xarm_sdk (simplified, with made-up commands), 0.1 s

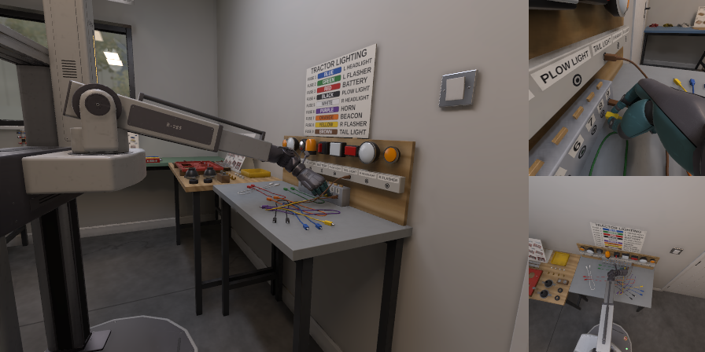R 829 125 823, 62 13 -78, 20 -98 0, 0, tips 16 40 121, 19 61 122, 7 33 71, -8 29 65, -17 31 57. Base. Camera 334 -853 1074, 23 96 -17, 97 -23 2
arm.set_servo_cartesian([829.5, 125.2, 822.9, 179.8, -39.2, 12.0])
arm.set_gripper_position(0)
arm.move_thumb(16.3, 40.0, 121.2)
arm.move_index(18.9, 60.9, 122.3)
arm.move_middle(7.2, 32.7, 71.3)
arm.move_ring(-7.8, 29.3, 64.5)
arm.move_little(-17.4, 30.9, 57.2)
base.move(0.0, 0.0, 0.0)

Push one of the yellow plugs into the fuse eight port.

arm.set_servo_cartesian([830.7, 126.6, 822.3, 179.8, -39.2, 12.1])
arm.move_thumb(20.8, 67.8, 105.7)
arm.move_index(22.0, 28.2, 107.7)
arm.move_middle(7.2, 32.7, 70.8)
arm.move_ring(-8.1, 29.4, 63.4)
arm.move_little(-16.4, 31.0, 58.1)
base.move(0.2, 0.1, 0.0)
